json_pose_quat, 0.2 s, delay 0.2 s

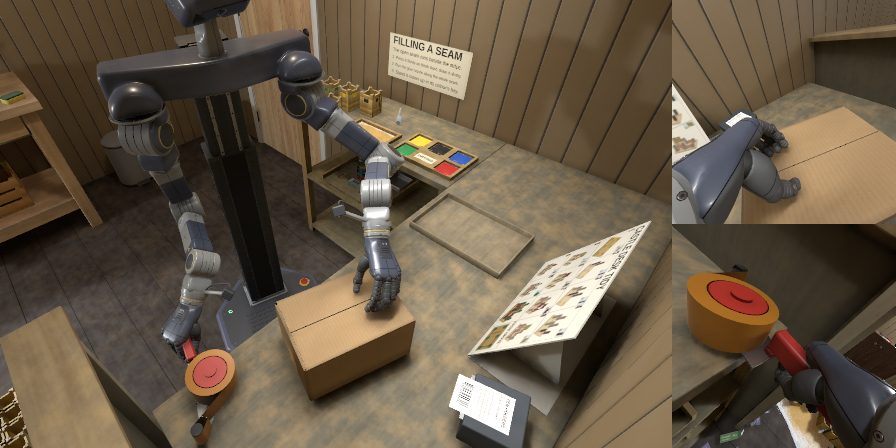R 444 -291 -15, 21 -9 -97, 56 -81 19, 0, tips 35 71 98, 22 56 125, 6 28 78, -9 26 75, -18 27 82. L 604 116 164, 10 -43 -90, -99 2 -12, 48, tips 15 -15 124, 21 -78 125, 4 -78 125, -12 -79 122, -27 -81 109. Base. Camera 1048 -147 862, -67 31 -67, 44 90 -3
{"right": {"position": [0.444, -0.291, -0.015], "rotation": [0.075, 0.946, 0.302, 0.084], "gripper": 0.000, "thumb": [0.035, 0.071, 0.098], "index": [0.022, 0.056, 0.125], "middle": [0.006, 0.028, 0.078], "ring": [-0.009, 0.026, 0.075], "little": [-0.018, 0.027, 0.082]}, "left": {"position": [0.604, 0.116, 0.164], "rotation": [0.115, 0.674, -0.703, 0.194], "gripper": 0.048, "thumb": [0.015, -0.015, 0.124], "index": [0.021, -0.078, 0.125], "middle": [0.004, -0.078, 0.125], "ring": [-0.012, -0.079, 0.122], "little": [-0.027, -0.081, 0.109]}, "base": [0.000, 0.000, 0.000]}

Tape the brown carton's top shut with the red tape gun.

{"right": {"position": [0.442, -0.288, 0.026], "rotation": [0.075, 0.946, 0.302, 0.091], "thumb": [0.032, 0.087, 0.078], "index": [0.023, 0.054, 0.124], "middle": [0.006, 0.028, 0.074], "ring": [-0.009, 0.026, 0.072], "little": [-0.015, 0.027, 0.080]}, "left": {"position": [0.603, 0.115, 0.156], "rotation": [0.123, 0.674, -0.703, 0.189], "gripper": 0.051, "thumb": [0.014, -0.012, 0.125], "ring": [-0.013, -0.083, 0.122]}}
